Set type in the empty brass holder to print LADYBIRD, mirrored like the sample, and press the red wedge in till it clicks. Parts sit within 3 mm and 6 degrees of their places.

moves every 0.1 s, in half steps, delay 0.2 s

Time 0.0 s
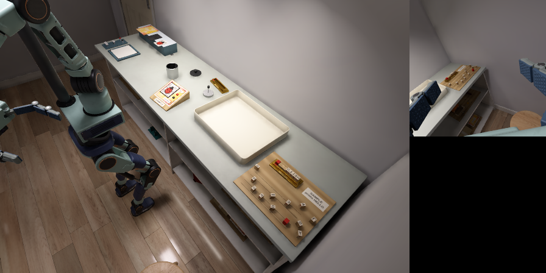C549 R395608341595520476475502403138e369558427

hold
B500499500
B501496499
B502491498
B504487496
B505483495
B505480494
B506476494
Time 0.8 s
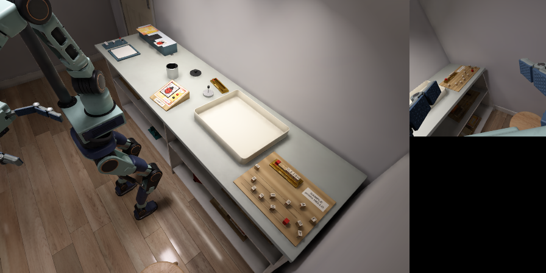C549 R398608339595520475474502403138e373558424

B507473493
B507470492
B508468491
B509465490
B509464490
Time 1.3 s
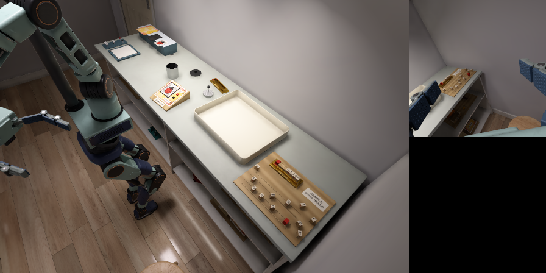C549 R406608331594520473472502404138e382558417

B509463490
B509463490
B509463489
B509463489
B510463490
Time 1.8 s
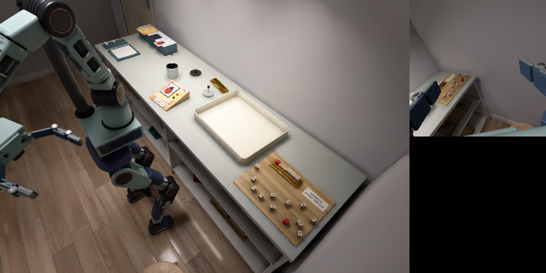C549 R418608317593520469468502405138e398558405

B509464490
B508466491
B508469491
B508471492
B507474493
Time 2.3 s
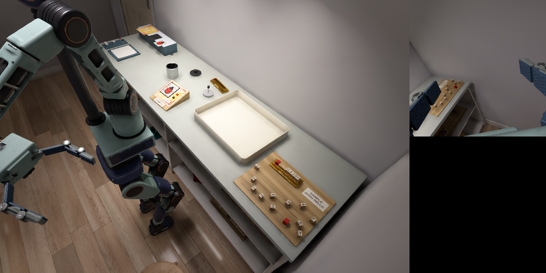C549 R430608302592520465464502407138e415558390

B506477494
B505481495
B503485496
B502489497
B502493498
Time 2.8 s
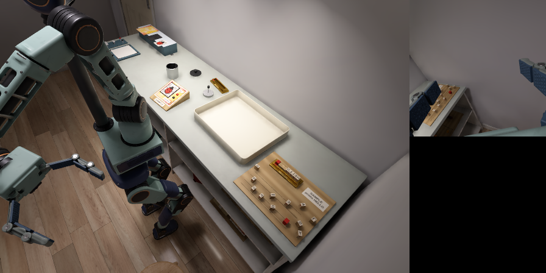C549 R438608294591520463462502407138e423558383

hold
hold
hold
hold
hold
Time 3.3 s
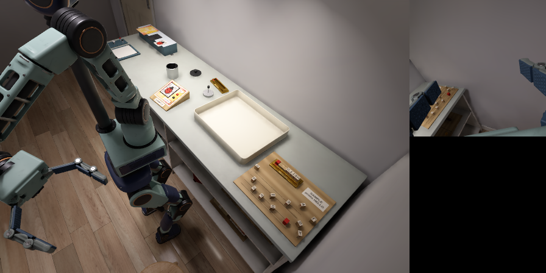C549 R439608292591520463462502408138e425558380

R522510494502500502500
R546520488506498504500
R570532482508498506500
R584540478510498506500
R594542478510498506500
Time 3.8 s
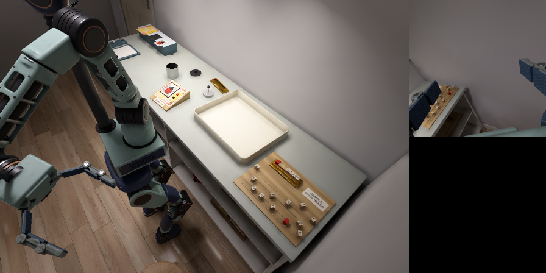C549 R448612289590523464462505407138e428558381

R596544476510498508500
R596544480510496510500
R596544486510498510500
R598544492510498510500
R598544498510498510500
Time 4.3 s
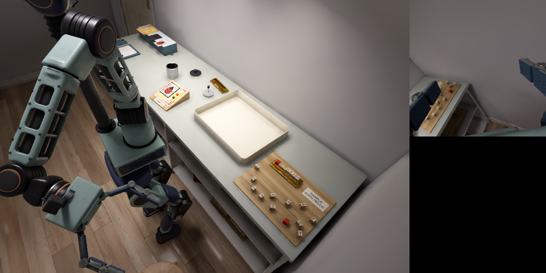C549 R472623284590532470465510407138e432559379

R596546502508498510500
R596546508508498510500
R596546516508498512500
R596546520506498512500
R594546526506498512500
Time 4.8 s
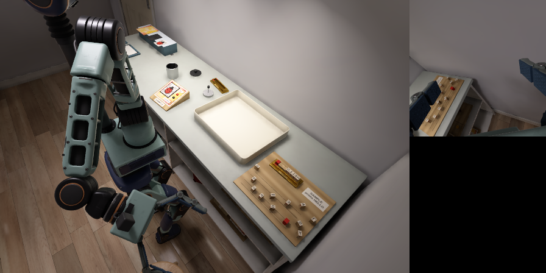C549 R501637285587544476466516407138e441560376

R590546530506498512500
R590544536504498512500e522504500
R588544542504496512500
R584544546504496512500
R582544550502498514500
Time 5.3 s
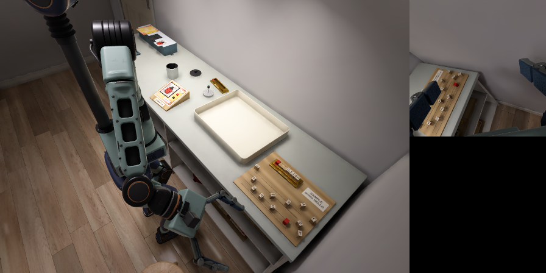C549 R525648292582553480467516407138e447561376

R578544556500498514500
R576542562500496512500
R574544566500496512500
R572544570500498514500
R566542574500498514500
